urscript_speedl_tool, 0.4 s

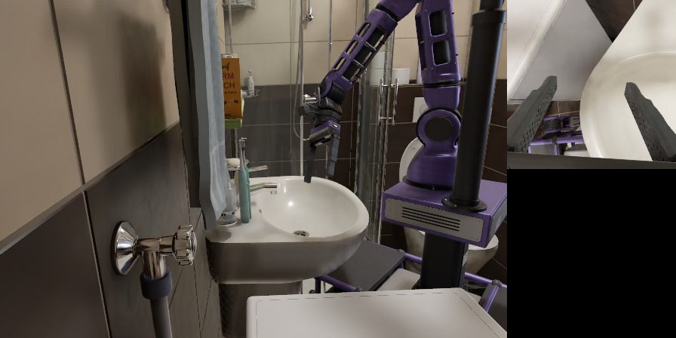R 156 258 846, -23 80 -56, -47 41 78, 80. Camera 1256, -1 27 96, 100 4 0

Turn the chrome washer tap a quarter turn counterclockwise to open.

speedl(in_tool([0.043, -0.036, 0.073, 0.01, 0.06, 0.22]), a=5)
rq_move(0)
